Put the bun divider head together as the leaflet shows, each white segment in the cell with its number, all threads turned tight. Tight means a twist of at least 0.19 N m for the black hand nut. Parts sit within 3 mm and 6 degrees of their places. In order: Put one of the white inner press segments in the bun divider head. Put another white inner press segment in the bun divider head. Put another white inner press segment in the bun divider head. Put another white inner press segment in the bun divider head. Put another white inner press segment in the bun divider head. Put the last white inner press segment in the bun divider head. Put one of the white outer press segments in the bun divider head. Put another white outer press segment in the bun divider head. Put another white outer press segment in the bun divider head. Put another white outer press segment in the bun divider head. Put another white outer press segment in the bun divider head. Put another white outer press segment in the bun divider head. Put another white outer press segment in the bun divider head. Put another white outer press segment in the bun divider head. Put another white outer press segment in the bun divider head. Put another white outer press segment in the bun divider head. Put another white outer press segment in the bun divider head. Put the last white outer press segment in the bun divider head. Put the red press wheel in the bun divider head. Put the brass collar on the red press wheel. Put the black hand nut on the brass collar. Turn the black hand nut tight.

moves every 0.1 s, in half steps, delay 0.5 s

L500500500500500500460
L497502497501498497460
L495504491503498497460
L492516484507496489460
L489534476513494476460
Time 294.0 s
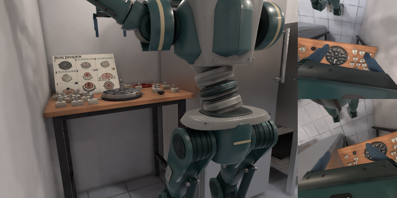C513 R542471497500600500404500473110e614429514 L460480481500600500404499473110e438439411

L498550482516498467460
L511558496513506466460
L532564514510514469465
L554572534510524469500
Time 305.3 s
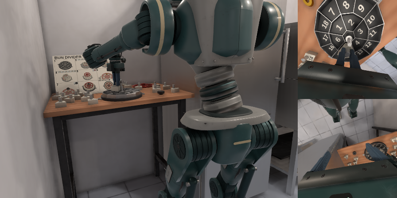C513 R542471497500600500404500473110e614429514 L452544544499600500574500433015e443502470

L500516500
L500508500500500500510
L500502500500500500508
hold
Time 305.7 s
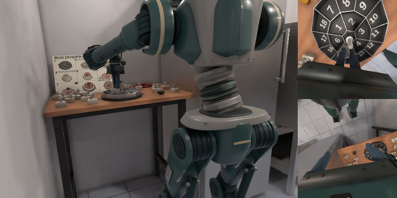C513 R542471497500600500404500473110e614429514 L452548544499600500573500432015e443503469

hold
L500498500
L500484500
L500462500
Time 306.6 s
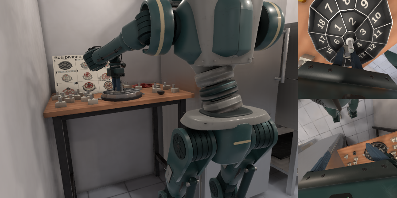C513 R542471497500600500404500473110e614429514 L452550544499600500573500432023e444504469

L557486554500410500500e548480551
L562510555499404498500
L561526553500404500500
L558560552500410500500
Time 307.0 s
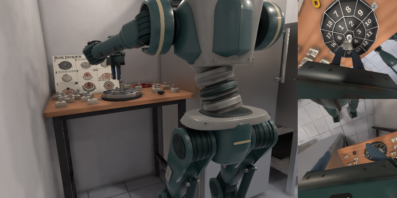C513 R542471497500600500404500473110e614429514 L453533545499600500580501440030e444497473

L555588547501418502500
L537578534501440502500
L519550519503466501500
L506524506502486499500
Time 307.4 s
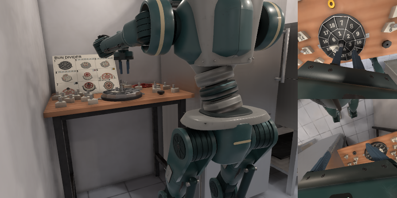C513 R542471497500600500404500473110e614429514 L464528555499600500600500491030e454491484

hold
hold
L500500500
B500500499
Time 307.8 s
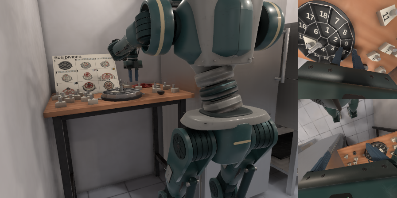C513 R542471497500600500404500473110e614429514 L477543566499600499583501556030e467496492

B498500491
B494501477
B489503461
B485504448
B482504439
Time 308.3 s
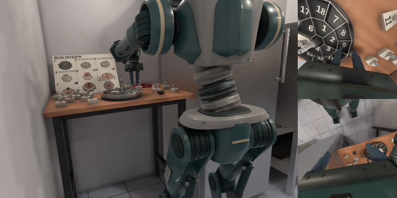C513 R542471497500600500404500473110e614429514 L478546567500600499579501561030e468497492

B481505434
B481505433
B482505435
B484504442
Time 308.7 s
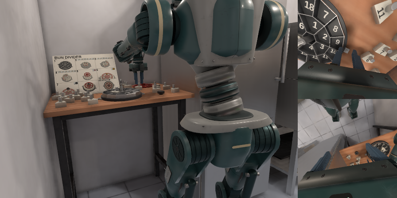C513 R545471497500600500403500477110e619429508 L484546569500600499582500557030e473497496

B488503453
B492502468
B496501483
hold
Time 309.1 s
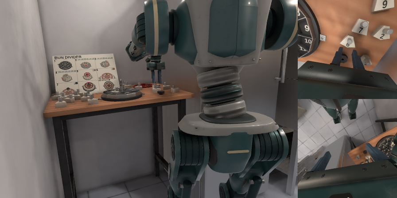C513 R558471490499600500400499496110e634429486 L512546573500600499592501540030e488497504

hold
hold
hold
hold
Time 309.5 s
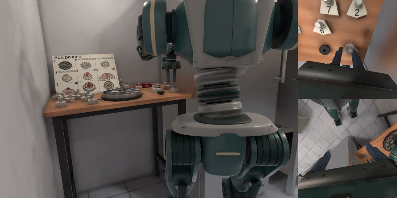C513 R569471483499600500401499513110e642429469 L538546572499600500597501524030e500497508

L501508497
L505518496
L503530497502502499500
L502536499
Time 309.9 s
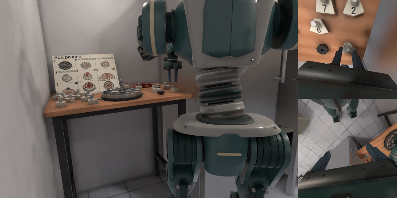C513 R569471483500600500401500514110e642429468 L539546572499600500597501523030e500497508

L500534500
L502524499500500500479
L502512499
L500504500
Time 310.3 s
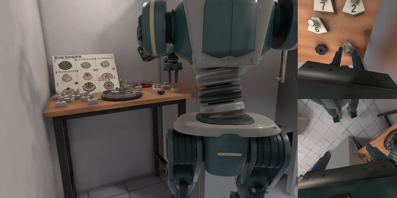C513 R569471483500600500401500514110e642429468 L540549572500600500597500523030e500498508

hold
hold
hold
L497498499
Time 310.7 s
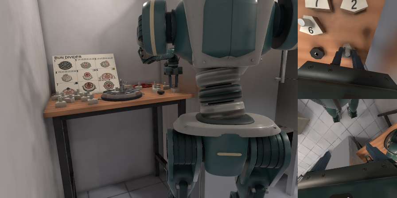C513 R569471483500600500401500514110e642429468 L540555571500600500597500522025e500501507

L488484496500496500500
L472464493499490498500
L439438483499480498500
L405424472498472501500
L382444465498466501500
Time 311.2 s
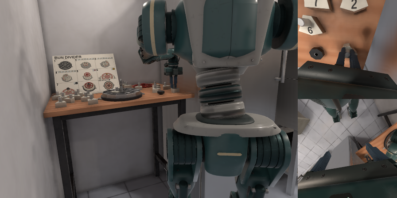C513 R569471483500600500401500514110e642429468 L540555571500600500597500522015e501501507

L374474462497462499500
L372494460497460499500
L372498462498460501500
L372500462500460500500
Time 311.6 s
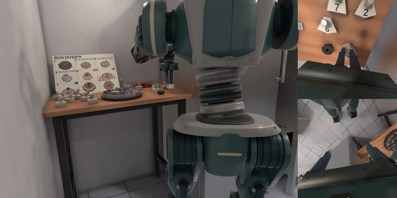C513 R569471483500600500401500514110e642429468 L533548569500600501595500530015e491500506

L374500462500462500500
L377500463498464501500
L387500468498466501500
L422502477500476500500
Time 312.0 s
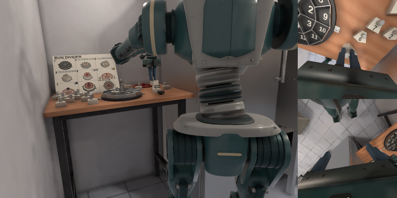C513 R569471483500600500401500514110e642429468 L503540560500600500581500558015e468500498

L452506485501486502500
L478514493498492501500
L493518498
L501514502500500500500
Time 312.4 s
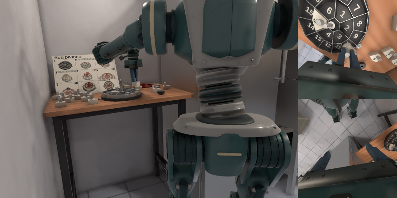C513 R569471483500600500401500514110e642429468 L475540552501600500561500579015e450499484

hold
L502500499
hold
L500500500
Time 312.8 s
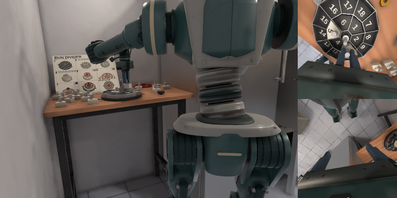C513 R569471483500600500401500514110e642429468 L466542549501600500553500585015e444498478

hold
hold
L502502499
L504508499
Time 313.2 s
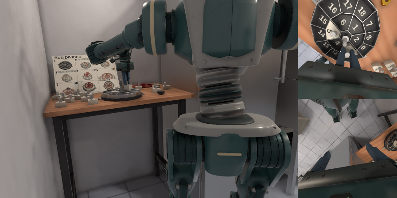C513 R569471483500600500401500514110e642429468 L466544549500600500553500585015e444498478

L504518499
L500524500
L500528500
L500526500
L500518500
L500508500500500500510
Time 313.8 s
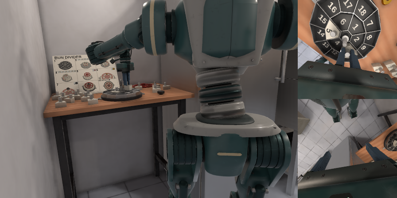C513 R569471483500600500401500514110e642429468 L467545549500600500553500585015e444499478

L500502500500500500508
hold
L499500498
R500500500500500500460
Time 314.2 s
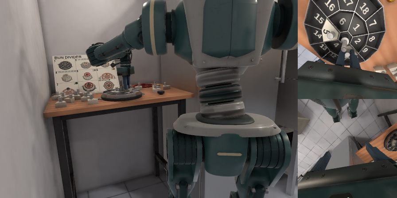C513 R569471483500600500401500514110e642429468 L467551549500600500553500585015e444500477

R503500501497500503460 L500496500
R507502508493500509460 L500492500
R519508525484504521460 L501490502
R534516541473508531460 L500490500
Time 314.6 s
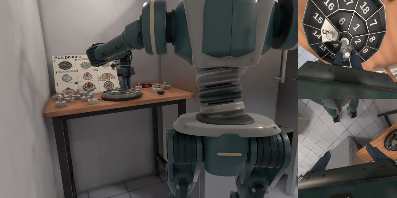C513 R569471483500600500401500514110e642429468 L467551549500600500553500585023e445501477

R550532559464512542460 L503488501
R566550572462518547460 L501486502
R575566575463524547467e586604491 L500484500
R578580570466528542500 L500482500
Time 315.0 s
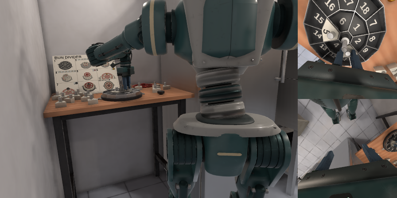C513 R570471484495600496401495514086e644430469 L467550549500600500553500585023e444500477

R579592561471530531500 L500480500
R578602553474530524500 L500476500500500500507
R577608543477532519500 L500474500
R577614532479532514500e536564464 L500474500
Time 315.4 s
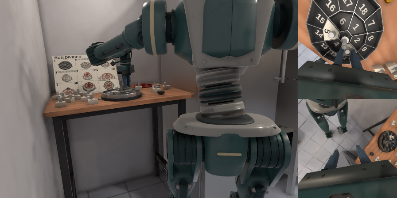C513 R582479498462588473409470530050e661449472 L467548549500600500553500585023e444500478

R574620523480532509500e529552467 L500480500
R573624515480532505500e522550471 L500486500
R570628505481530500500e518552468
R569632497480530498500e515546469 L500496500500502500500
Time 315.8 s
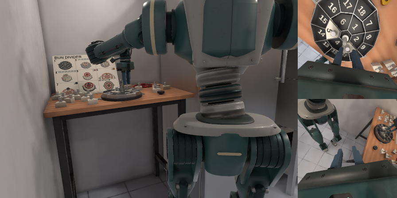C513 R600501511435569467428460557030e674470467 L467543549500600500553500585030e444498478

R566632488481530494500 L499500496500504500500
R557624482483526493500
R534574488490516495500 L497500499498502501500
R513528495
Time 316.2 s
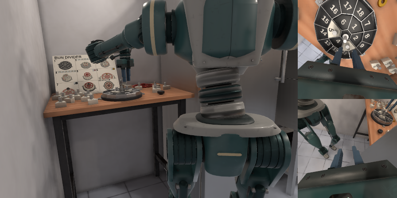C513 R616527516424560474447467578030e681483460 L467539549500600500553500585030e444497478

hold
L500500500
hold
hold
